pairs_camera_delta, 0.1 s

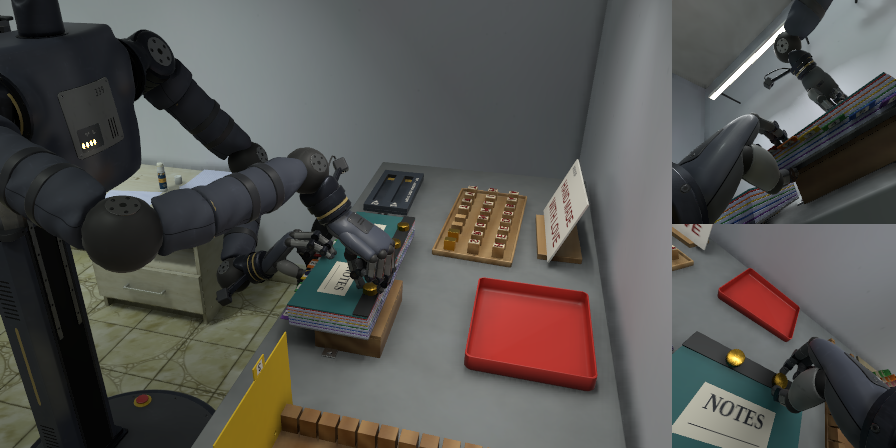R 58 100 1003, 1 89 45, 93 16 -34, 9, tips 16 30 124, 15 64 125, 6 43 71, -10 40 64, -21 39 58. L -18 76 1149, 94 27 -20, -15 86 48, 34, tips 15 -21 124, 23 -71 125, 7 -71 125, -11 -43 55, -22 -42 51. Base. Camera 1433, -2 -89 -45

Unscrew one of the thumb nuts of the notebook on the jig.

R: position x=-1 y=-1 z=+0 rotation rx=-0.4 ry=-23.2 rz=-11.6 grip=-9 thumb thumb_x=+1 thumb_y=+15 thumb_z=-5 index index_x=+2 index_y=-16 index_z=-5 middle middle_x=+0 middle_y=+0 middle_z=-3 ring ring_x=+0 ring_y=+0 ring_z=-3 little little_x=+1 little_y=+0 little_z=-2 | L: position x=-1 y=-1 z=+0 rotation rx=+0.1 ry=-0.2 rz=+0.3 grip=-15 thumb thumb_x=+5 thumb_y=-46 thumb_z=-22 index index_x=-2 index_y=+22 index_z=-7 middle middle_x=-1 middle_y=+20 middle_z=-8 ring ring_x=+1 ring_y=+0 ring_z=-1 little little_x=+1 little_y=+0 little_z=+0 | base forward=+0 left=+0 turn_left=+0.0
